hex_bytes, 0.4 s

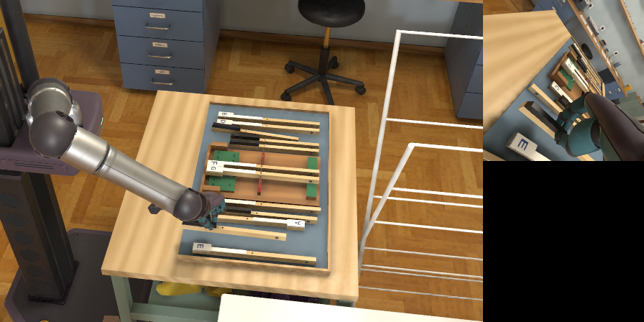R -56 1365 1086, 25 97 -4, 13 0 99, 5, tips 15 37 124, 24 57 125, 7 57 125, -10 41 59, -21 40 53. Base. Camera 1456, 1 72 70, 100 -2 0

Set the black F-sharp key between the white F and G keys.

7D47FC7648127F17FFFFF8008008008008008008008008007F48097EF7FC80B7E9800800800
